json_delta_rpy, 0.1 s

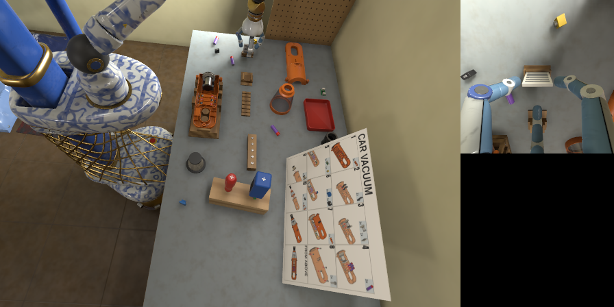R 577 333 835, 0 1 -100, 86 -51 0, 63, tips 0 -39 147, 34 20 147, -34 20 147. Base. Camera 471 -567 1582, 6 44 -90, 100 5 8

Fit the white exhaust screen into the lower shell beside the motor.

{"arm": {"grip": 0.38, "thumb": {"thumb_x": 0.0, "thumb_y": 1.2, "thumb_z": 0.0}, "index": {"index_x": -1.0, "index_y": -1.0, "index_z": 0.0}, "middle": {"middle_x": 1.1, "middle_y": -0.6, "middle_z": 0.0}}}
